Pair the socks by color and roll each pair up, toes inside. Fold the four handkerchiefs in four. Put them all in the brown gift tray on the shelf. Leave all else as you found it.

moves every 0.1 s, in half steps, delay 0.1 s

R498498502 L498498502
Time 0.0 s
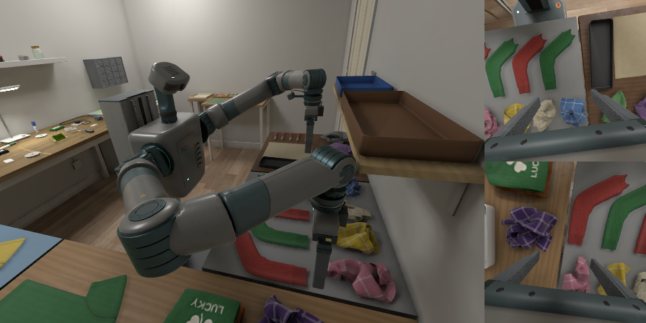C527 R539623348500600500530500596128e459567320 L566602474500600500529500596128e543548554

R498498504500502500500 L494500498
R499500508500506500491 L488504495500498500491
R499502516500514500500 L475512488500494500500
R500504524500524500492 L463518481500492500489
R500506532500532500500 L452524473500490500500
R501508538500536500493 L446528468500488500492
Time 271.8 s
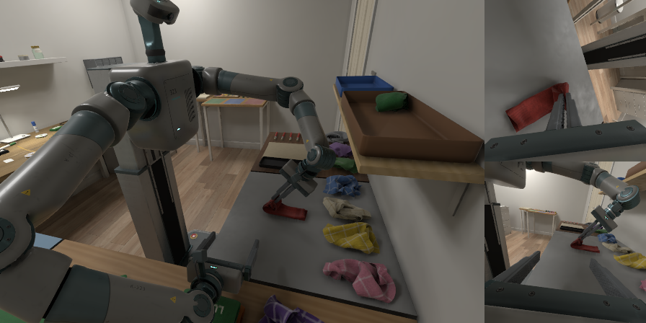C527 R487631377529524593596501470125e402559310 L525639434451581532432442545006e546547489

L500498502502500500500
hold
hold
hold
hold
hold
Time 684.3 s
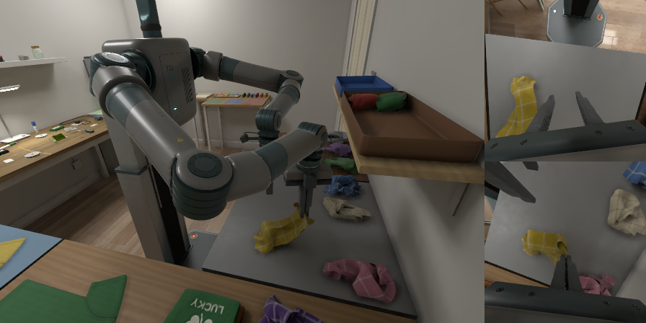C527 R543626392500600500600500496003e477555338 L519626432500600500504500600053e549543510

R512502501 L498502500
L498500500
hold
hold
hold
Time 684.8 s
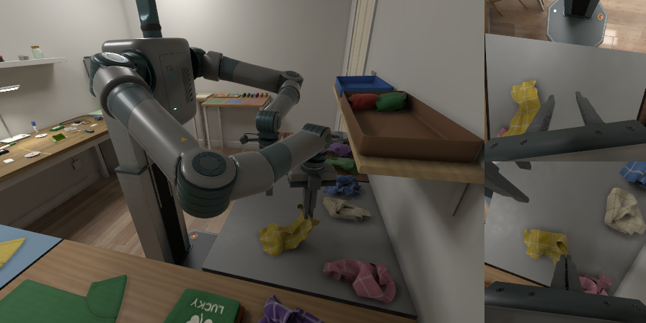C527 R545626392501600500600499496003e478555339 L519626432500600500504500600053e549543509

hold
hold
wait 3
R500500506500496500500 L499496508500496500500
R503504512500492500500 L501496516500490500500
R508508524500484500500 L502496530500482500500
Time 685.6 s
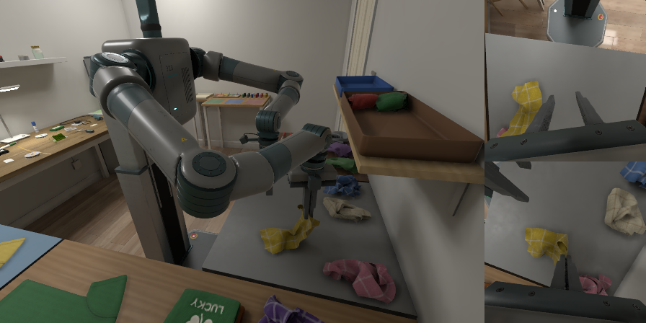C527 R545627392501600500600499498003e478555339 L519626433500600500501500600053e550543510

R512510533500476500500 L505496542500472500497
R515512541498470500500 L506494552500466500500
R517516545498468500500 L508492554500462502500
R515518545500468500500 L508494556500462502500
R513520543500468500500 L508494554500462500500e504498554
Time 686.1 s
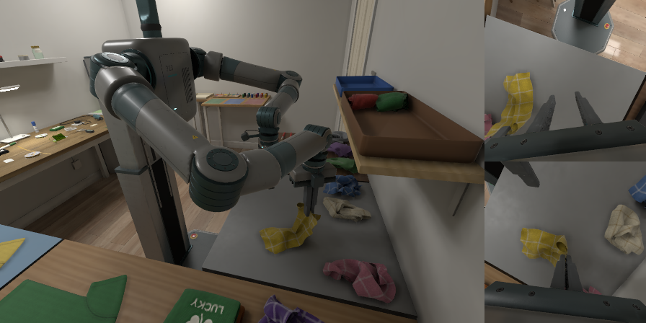C527 R549630400500600500598500519003e484556345 L520625443500600500476500597050e551544521

R511524541500468500500 L506494552500462500500
R507530540500468500500 L506492550502462500496
R507532540500468500500 L506494550502460500500
R505532538500470500500 L503494548500462500500
R505532538500470500500 L505496548500462500500
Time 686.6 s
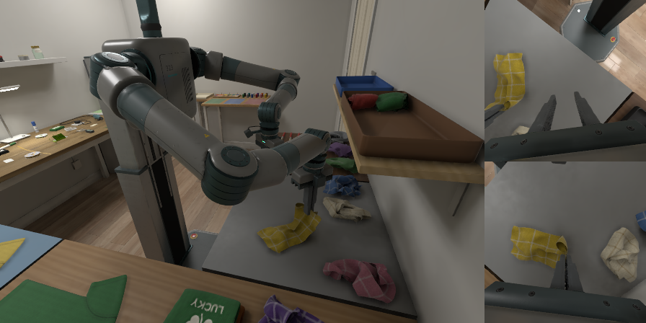C527 R551637409500600500590501543003e489559352 L522624454500600500449500586046e551544532

R505532536500470500500 L505496548500462500497
R503532536500472500500 L507496548500460500500
R502532532500476500500 L507496548500460500500
R500532532500480498500 L509498547500462500500
R500532530500484498500 L511498545502462500495
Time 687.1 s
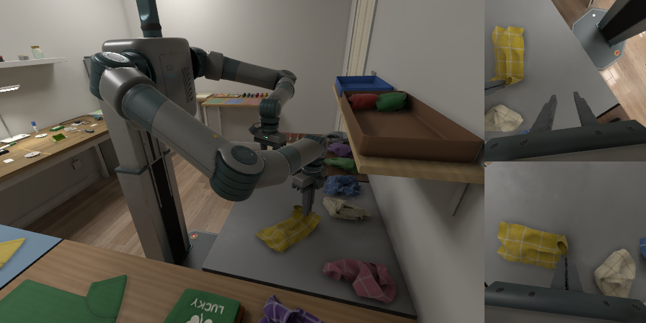C527 R552645417499600500580501560003e492562359 L524623464500600499426500567043e549546545

R498530526500486500500 L511498543502464500500
R500528524500486500500 L511498541500466500500
R497522520500488500500 L508500531500474500500
R497514514 L504500522500482500500
R499506508 L501498512500490500500
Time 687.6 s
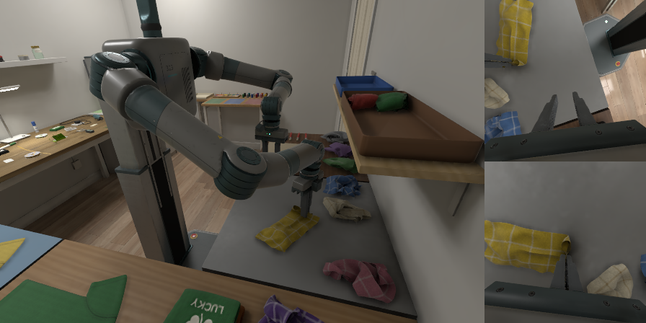C527 R552651421499600499574501567003e493564363 L526624472500600500413500549038e547546553

hold
hold
R498498498
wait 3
L498498498
R498498498 L498498496
hold
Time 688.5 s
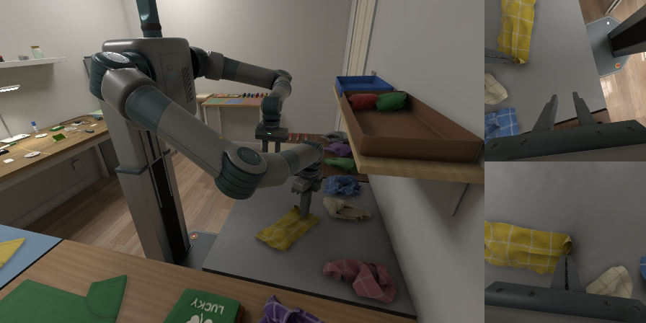C527 R552651422500600499574501568003e493565364 L527623473500600500411500546038e547546555

hold
hold
R498498500502498500504
R500498502502498500514
R504498506
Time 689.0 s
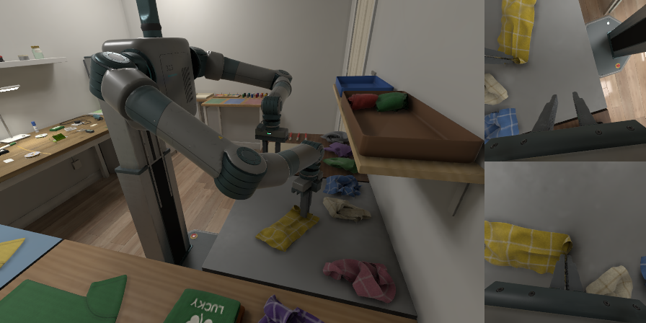C527 R552651422499600500573500568017e493565363 L527623473500600500411500546038e547546554

R509496509500500500513
R511494513
R511492513500500498506
R511482511500500498500
R509470507
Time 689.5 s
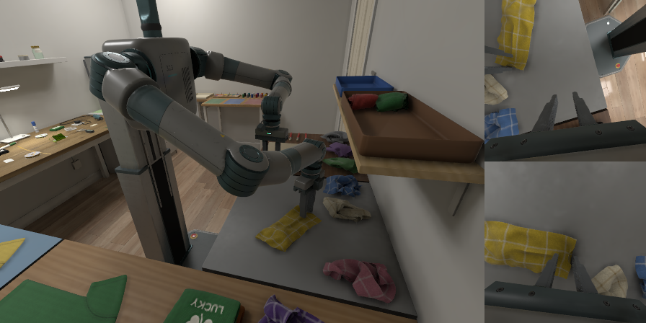C527 R555650424500600500573500568036e495564366 L527623473500600500411500546038e547546554

R502456500502504502500 L500500496500498500500
R493450492504508504500 L505502490500496500500
R484450475510514505500 L513504479500492500500
R475454462517520509504 L518504469502488500500
R464460448521526511500 L523506462502486500500
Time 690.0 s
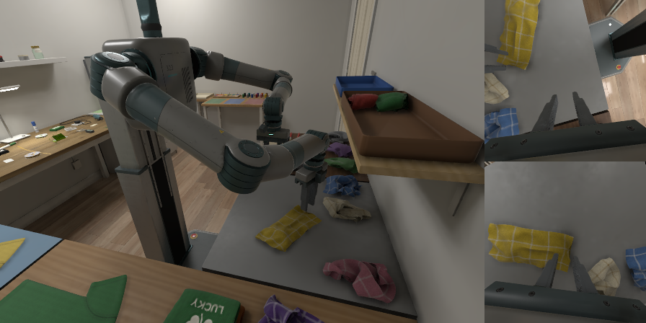C527 R554640421497600505578499562038e494560360 L529624470499600500409499542038e547547552

R460462445525530512504 L527508458500484498500
R458464443525532512500 L529510458500484498500
R458464443525532512500 L529510458500484498497
R458464445525530512500 L529508458500484500497e507500457
R458466445525530512503 L529508458500484498500e505502460
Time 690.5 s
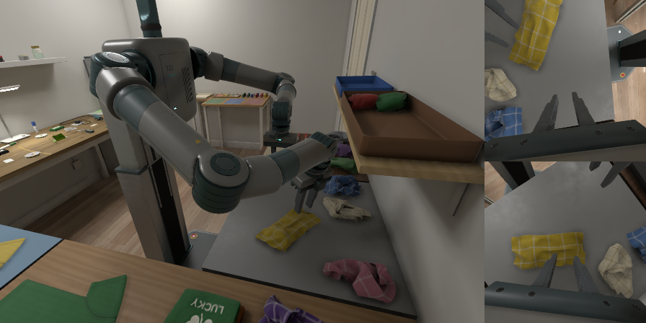C527 R545632409492596525591497542042e480559344 L535627460499600501405499531035e548549543

R458466445525530512500 L529508456500484498500
R458466447525530512500 L529510456500484498500
R457468455527528510500 L529510452500486500500
R457468463530528506503 L528512450498488500500
R458468471532526504500 L528512448498490498500
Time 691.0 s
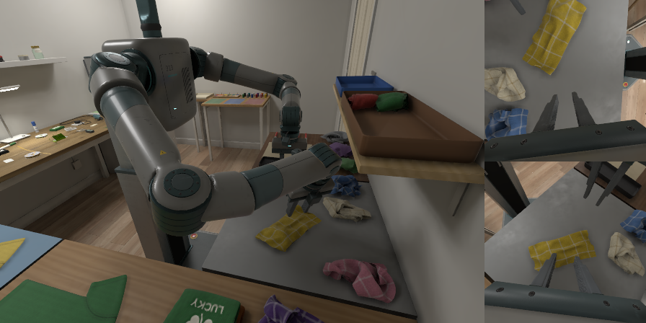C527 R536625398493589546598498520048e464559330 L542629450499600501402499520035e549550533

R456470473532526502500 L526512446498490498500
R456470477532524500500 L526512446500490498500
R456472479534524500504 L526512444500490500500
R458470479534524500500 L526512444500492500500
R458470479534526500500 L526512444498492498500
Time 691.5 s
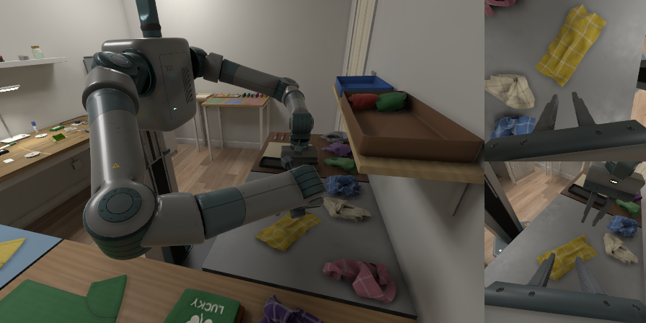C527 R527619392503574567600496500052e443560321 L549632437499600501401499512035e548552521

R458470479534526500500 L528512446498492498500
R456470479534524500503 L528512446498490498500
R458472479532524500500 L526510448500490498500
R463474481530522500500 L523510452500492498500
R471480486522518500500 L519508463500494498500
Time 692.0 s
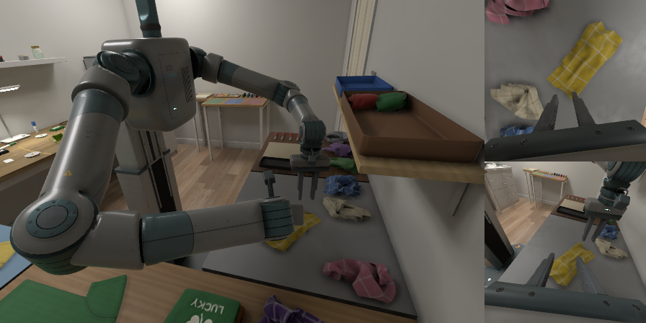C527 R518613386518556581598498480055e423559316 L555635425500600501400500505035e546553508

R479484491516512501500 L514504475
R490490497508506499500
hold
L500498500
hold
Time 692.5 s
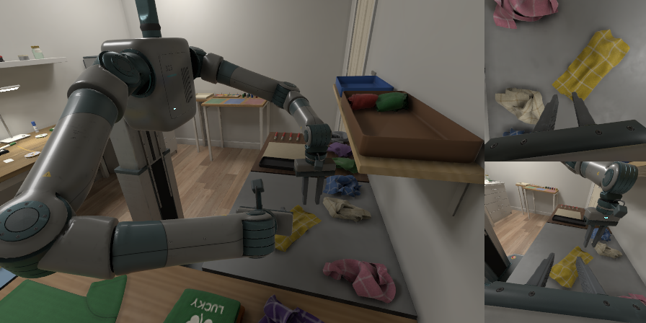C527 R515611385523550584597500474055e418559316 L557636421500600501400500504035e545553504

hold
hold
hold
R498498506 L498498504
R499498508 L498498506
hold
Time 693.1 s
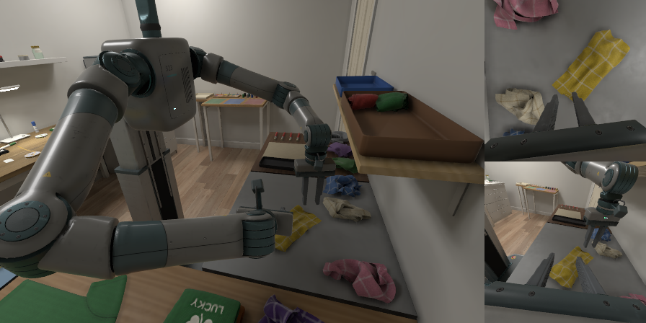C527 R515611385522550584597500474055e418559316 L557636421500600501400500504035e545553504

hold
hold
L504502500
L508510497500502502500
L516518493498506502500
L521526488498510502500
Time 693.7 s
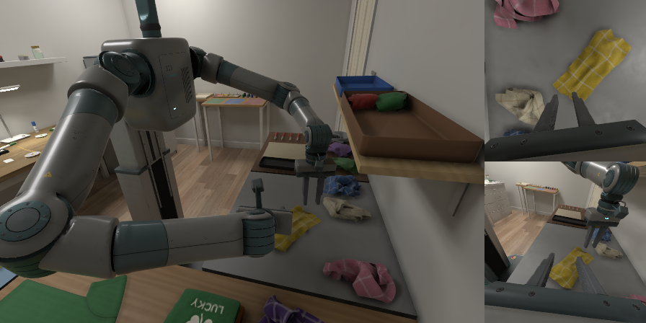C527 R515611386522550584597500474055e418559316 L558637421500600501400500505035e544554503

L527530486498512502500
L529532486500512502500
L527532484500512502500
L525532486500512500500
L517532491498510500500
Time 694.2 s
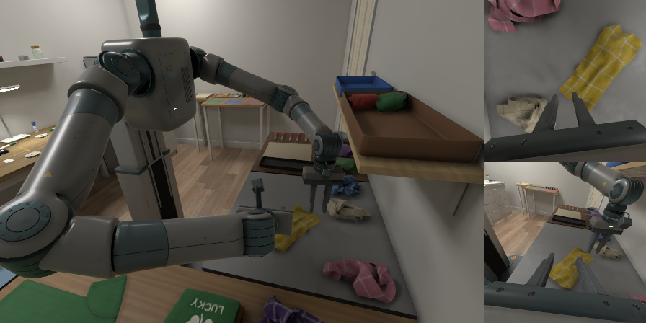C527 R515612386522550584597500474055e418559316 L563644418498600501401498513035e542556498

L512530495498506500497
L504526500498502500497
L500524502
L498520502500500498500
L498514502
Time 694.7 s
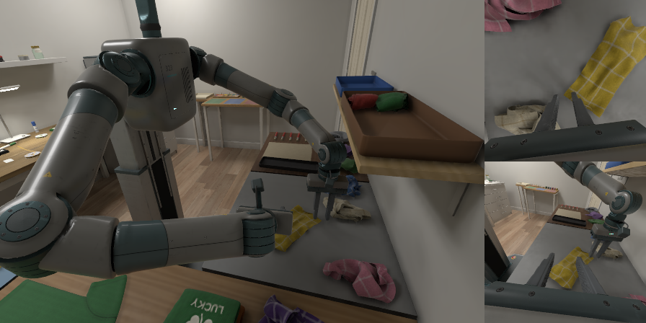C527 R515611386522550584597500474055e418559316 L566651416497600500401497517032e539560493

L498506502
hold
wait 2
L498498502
L498500502
L498504502
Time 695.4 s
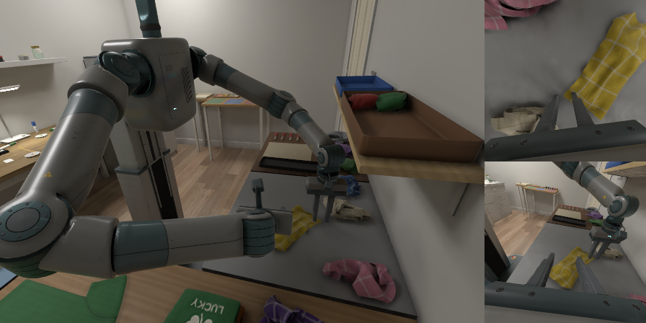C527 R515611386522550584597500474055e418559316 L566653416498600500402498517032e538560493

L498504502
L498506502
hold
hold
L498504502
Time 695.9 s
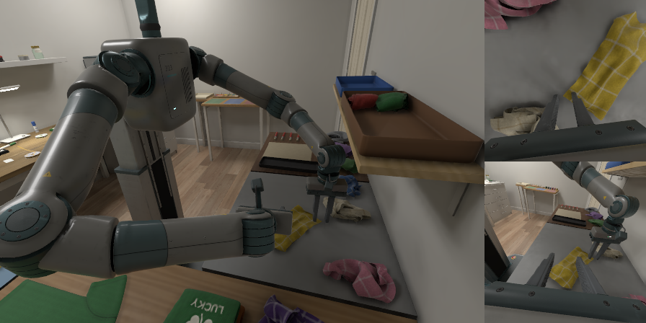C527 R515611386522550584597500474055e418559316 L566653416497600500402497517033e538560492

hold
hold
L496504502500500500495
L494504502
L492504503498502500492
L490502503
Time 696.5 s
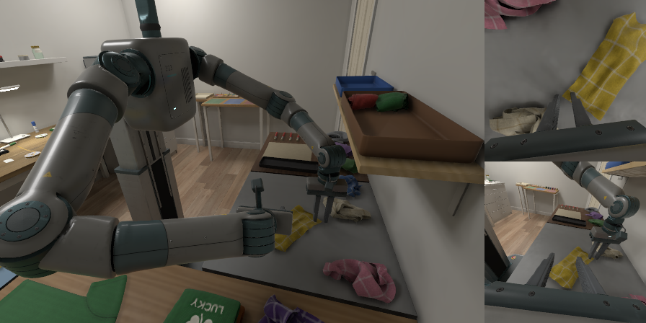C527 R515611386522550584597500474055e418559316 L565653416497600501402497517023e538560492

L490504505498500500493
L488504505500500502500
L490504505500500502495
L490504505500500502500
L490504505500500504497
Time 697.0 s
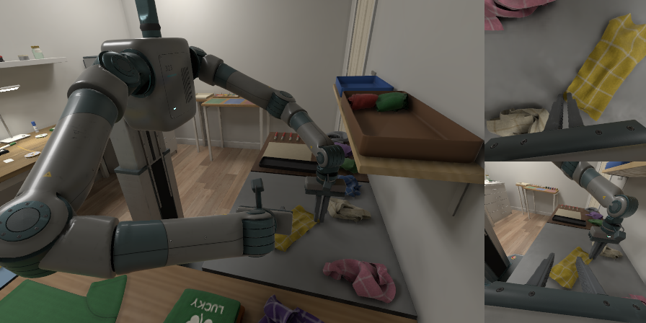C527 R515611386522550584597500474055e418559316 L564653416496600500402496518010e538560493

L488504505
L490504505500500504495
L488504505
L490504505
hold
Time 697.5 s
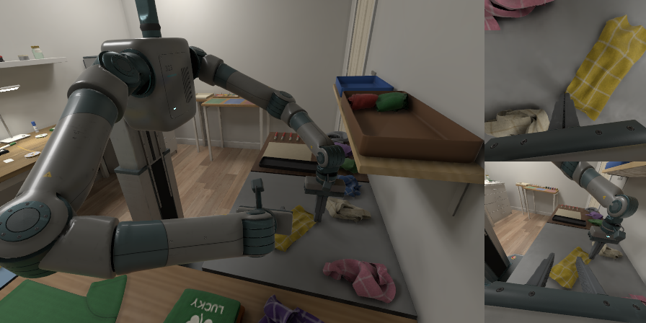C527 R515611386522550584597500474055e418559316 L562653417493600501402493518001e538561493

hold
hold
L494494504500500498500
L492484505500500494500
L492468505499500490500
L490452507497500490500
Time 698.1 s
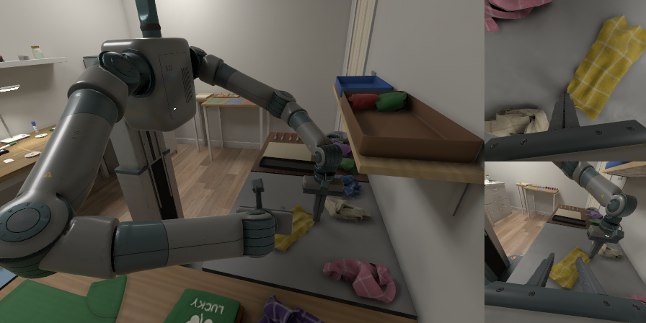C527 R515612385522550584597500474055e418559316 L561651417496600501402496518001e540560495

L484444507497500492500
L479444510
L478444508
L478446508
L480454507
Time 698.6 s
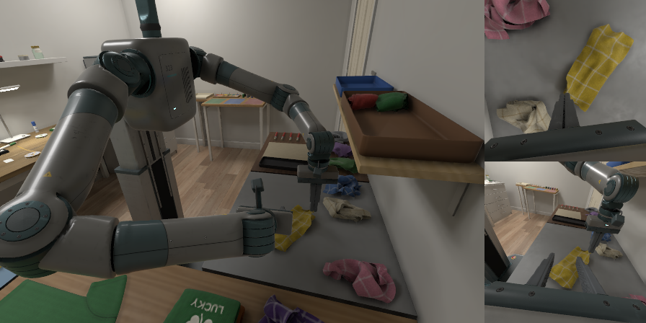C527 R515611386522550584597500474055e418559316 L558639418500600500402500518001e544554501

L484466507
L490480505
hold
hold
hold
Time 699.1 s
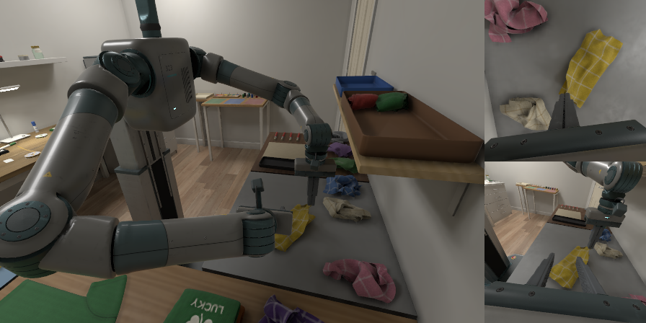C527 R515611386522550584597500474055e418559316 L556635419500600500402500518001e545552502

L496492504
R498498502502500500500 L492484505
R498498500504500500500 L484468507
L479454510
R498496498506500498500 L473440512
R498496500506500498500 L469432512
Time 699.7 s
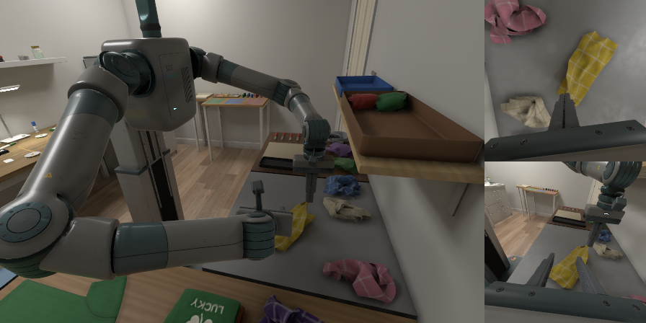C527 R515612385522548585597500474055e418560316 L553629420500600500402500518001e547549505

R498496500508500497500 L465428513
R498498500506502498500 L465426515502498500500
R498498498506502498500 L465426515
R496498498506502500500 L467426514
R498496498508500499500 L467426516
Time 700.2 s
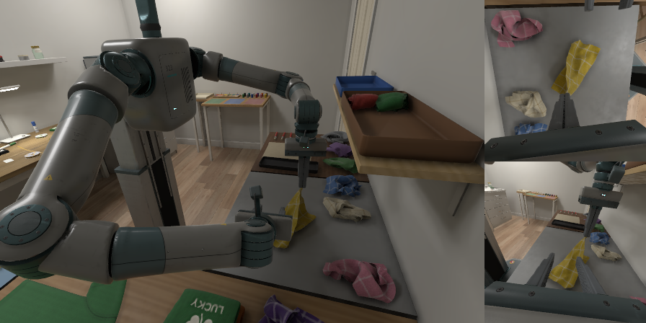C527 R515611384524543587596500474055e417561317 L546614422501600500401500517001e550541507

R498496502508500497500 L469426518
R498496504508500497500 L472426522
R498498504506502498500 L474426524
R498498504506502498500 L474426526
R500498504508502497500 L474426528
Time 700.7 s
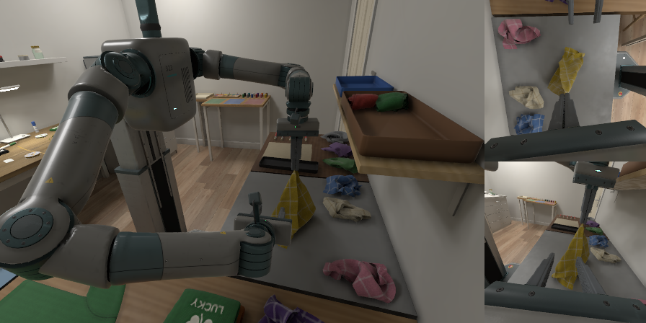C527 R515611384525538589596500473055e416563317 L540598426500600500401500517001e552532511

R500496506508500497500 L474426528
R500498506508500497500 L476426528
R500498506508502497500 L478426528
R498498506508502497500 L480426530
R499496508506502498500 L482426533e505436520
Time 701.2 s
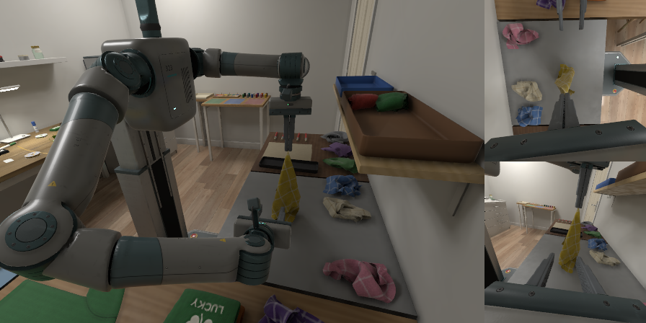C527 R515611385526531591596500472055e416566319 L535581431500600500401500517001e553523514

R501496510506502498500 L486428533e504428524
R501496510506502498500 L488432533e502432522
R501498508506502500500e502512504 L490442531
R500496506504502500500 L494454525
L495468516
